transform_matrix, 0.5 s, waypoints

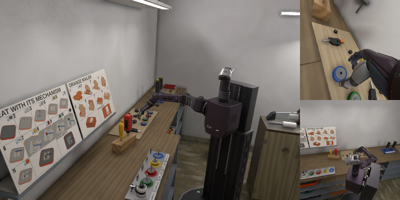R 216 -600 67, 0 0 -100, 94 -34 0, 60, tips 13 3 105, 20 76 105, 5 76 106, -8 34 55, -18 33 50. Base. Camera 1317 777 817, -61 -73 -32, -77 63 4
matrix: 0.336 0.942 -0.002 0.216 0.942 -0.336 -0.003 -0.600 -0.003 -0.001 -1.000 0.067; gripper: 0.060; thumb: 0.013 0.003 0.105; index: 0.020 0.076 0.105; middle: 0.005 0.076 0.106; ring: -0.008 0.034 0.055; little: -0.018 0.033 0.050
base: 0.000 0.000 0.000

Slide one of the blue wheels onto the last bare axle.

matrix: 0.336 0.942 -0.002 0.217 0.942 -0.336 -0.003 -0.600 -0.004 -0.001 -1.000 0.047; thumb: 0.013 0.002 0.105
